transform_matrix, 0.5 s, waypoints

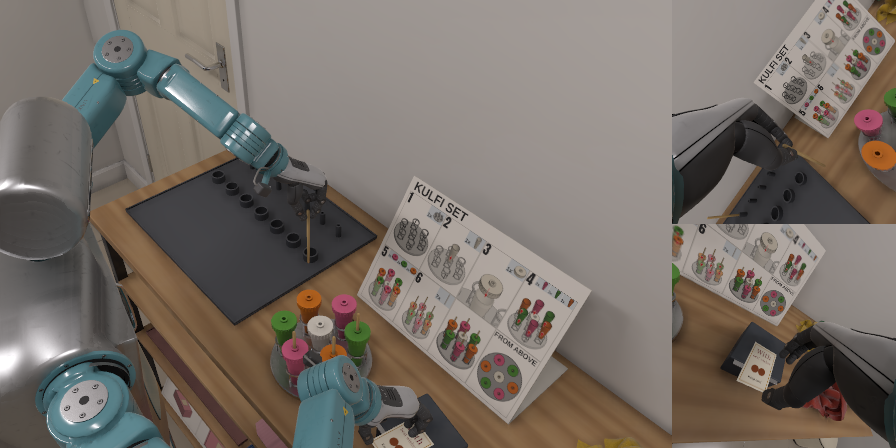R 444 -318 150, 0 0 -100, 98 -19 0, 55, tips 15 12 124, 21 82 125, 4 82 126. L 524 113 247, 0 0 -100, -99 11 0, 0, tips 15 -38 124, 16 -56 125, 7 -44 71. Base. Camera 99 -749 1083, 37 65 -67, 87 -49 1
right matrix: 0.189 0.982 0.000 0.444 0.982 -0.189 0.001 -0.318 0.001 0.000 -1.000 0.150; gripper: 0.055; thumb: 0.015 0.012 0.124; index: 0.021 0.082 0.125; middle: 0.004 0.082 0.126
left matrix: -0.113 -0.994 0.002 0.524 -0.994 0.113 -0.002 0.113 0.002 -0.002 -1.000 0.247; gripper: 0.000; thumb: 0.015 -0.038 0.124; index: 0.016 -0.056 0.125; middle: 0.007 -0.044 0.071
base: 0.000 0.000 0.000

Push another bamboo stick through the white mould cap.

right matrix: 0.189 0.982 0.001 0.444 0.982 -0.189 0.002 -0.318 0.002 0.000 -1.000 0.150; gripper: 0.056
left matrix: -0.105 -0.994 0.001 0.467 -0.994 0.105 -0.003 -0.048 0.002 -0.001 -1.000 0.260; thumb: 0.015 -0.039 0.124; index: 0.016 -0.054 0.125; middle: 0.006 -0.044 0.071
